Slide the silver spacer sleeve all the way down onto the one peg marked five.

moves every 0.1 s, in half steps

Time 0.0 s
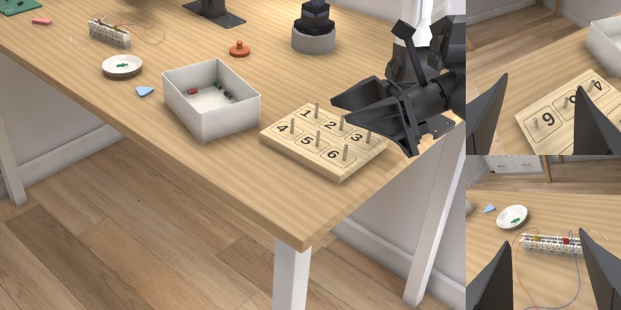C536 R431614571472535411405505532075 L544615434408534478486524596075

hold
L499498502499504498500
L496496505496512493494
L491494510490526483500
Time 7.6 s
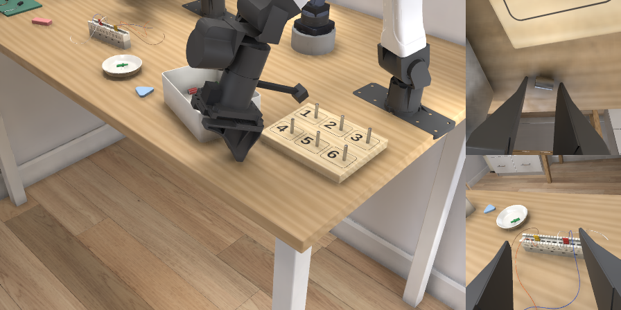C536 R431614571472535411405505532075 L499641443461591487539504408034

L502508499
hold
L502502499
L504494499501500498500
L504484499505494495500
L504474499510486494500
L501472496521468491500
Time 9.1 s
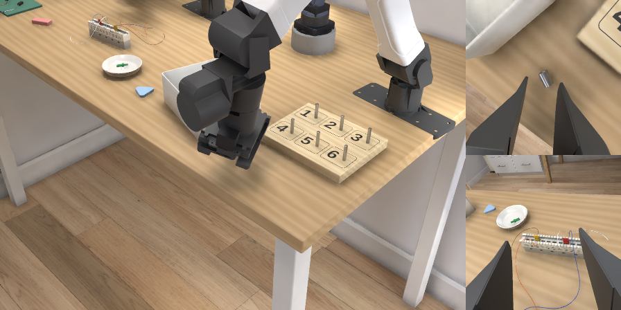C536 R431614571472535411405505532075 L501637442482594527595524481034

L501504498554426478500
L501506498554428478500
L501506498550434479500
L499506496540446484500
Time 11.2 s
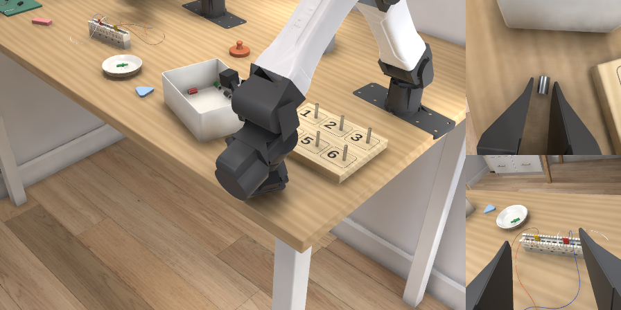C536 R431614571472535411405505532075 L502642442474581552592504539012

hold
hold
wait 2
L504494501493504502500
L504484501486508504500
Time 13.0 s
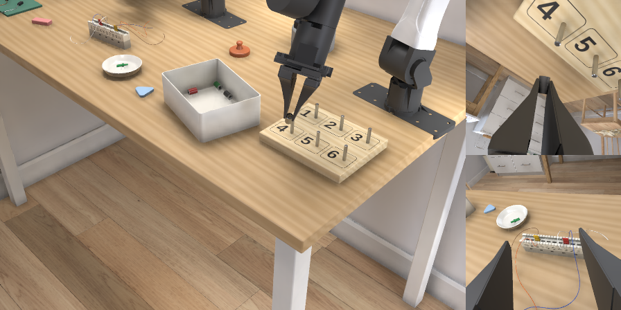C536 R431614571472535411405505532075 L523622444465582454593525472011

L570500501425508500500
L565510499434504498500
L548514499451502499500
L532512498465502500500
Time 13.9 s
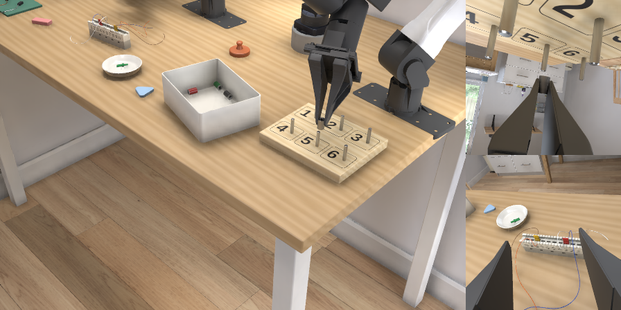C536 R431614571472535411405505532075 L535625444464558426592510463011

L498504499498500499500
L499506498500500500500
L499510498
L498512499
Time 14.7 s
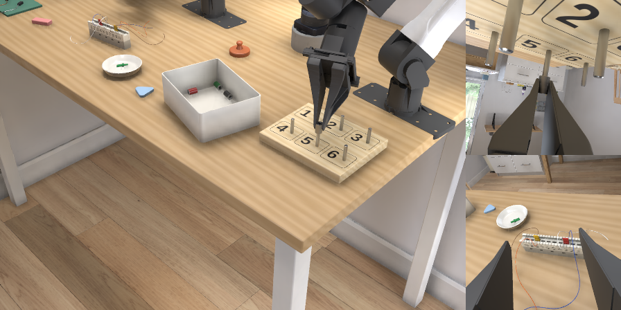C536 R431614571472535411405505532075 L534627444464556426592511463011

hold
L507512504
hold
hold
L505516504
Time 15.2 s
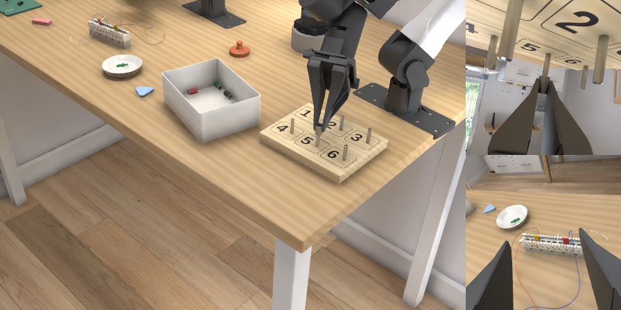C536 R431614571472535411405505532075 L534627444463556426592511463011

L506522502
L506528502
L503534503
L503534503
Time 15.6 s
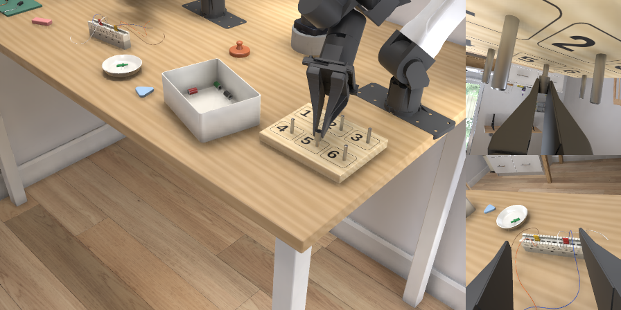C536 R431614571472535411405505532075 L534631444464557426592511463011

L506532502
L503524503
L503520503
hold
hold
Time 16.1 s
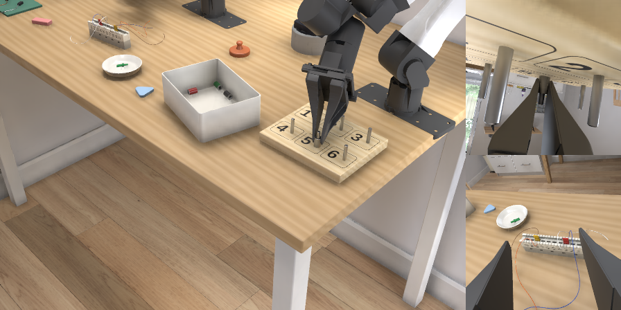C536 R431614571472535411405505532075 L534634444464556426592511463011

L505514504501502496517
hold
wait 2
L501508502
L502500501
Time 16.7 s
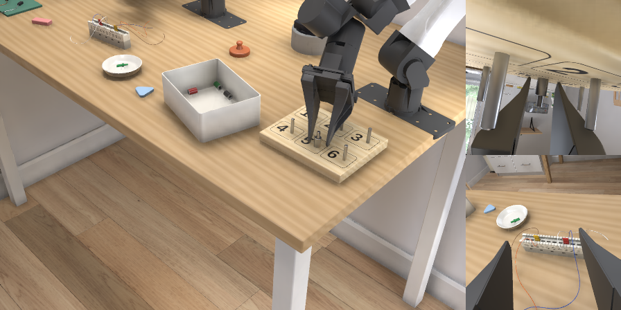C536 R431614571472535411405505532075 L534634444464556426592510463028

L502488501
L501466502503502497500
L499444504504500499510
L500426508511502499500
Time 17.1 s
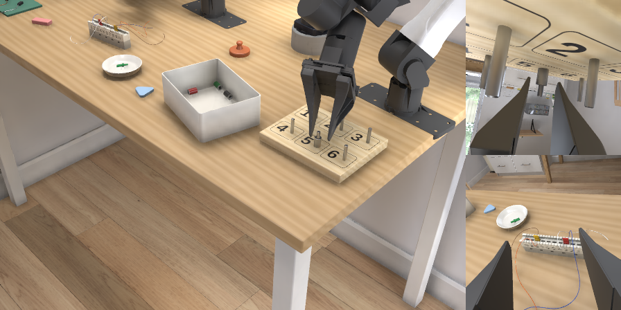C536 R431614571472535411405505532075 L535630444464558427592509462038

L504418514518502495509
L511414522526502489500
L517416528529502487503
L518432526527502487500
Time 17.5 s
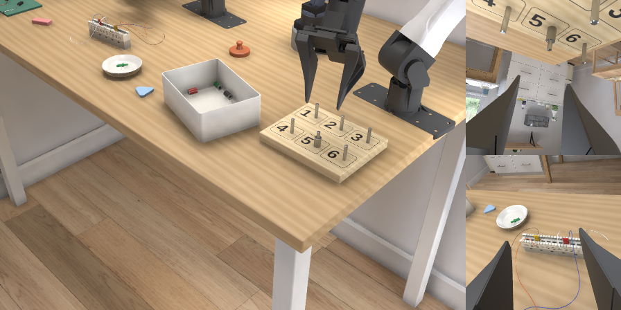C536 R431614571472535411405505532075 L535616447466568435592510462050

L517450521522502489500
L509472511
L505486505
hold
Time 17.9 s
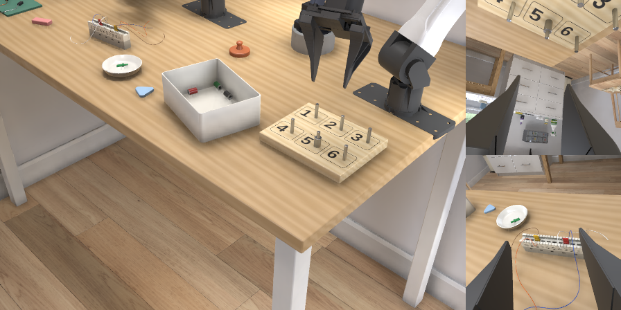C536 R431614571472535411405505532075 L537609449468575442592509462050

L500496500502498501500
hold
hold
hold
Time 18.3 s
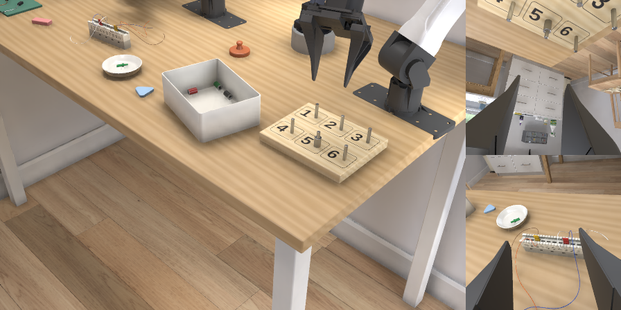C536 R431614571472535411405505532075 L537609449469575442592509462050

hold
hold
hold
hold
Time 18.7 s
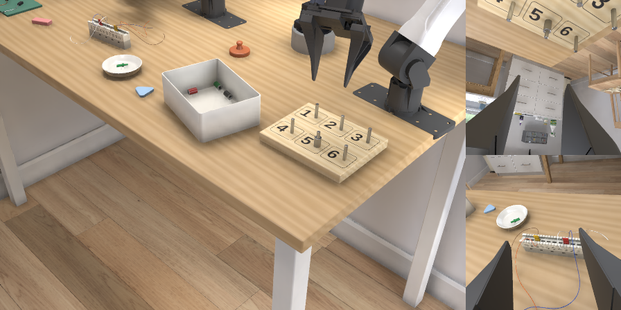C536 R431614571472535411405505532075 L537609449469575442592509462050

hold
hold
hold
hold
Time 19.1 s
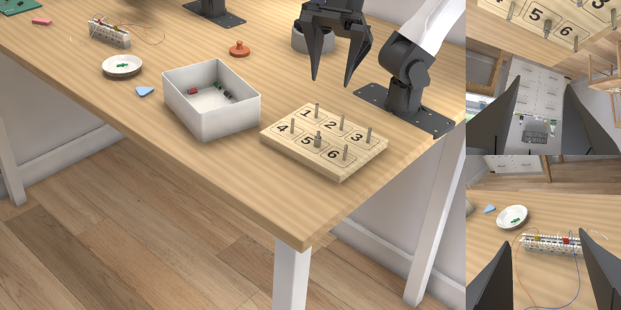C536 R431614571472535411405505532075 L537609449469575442592509462050

done
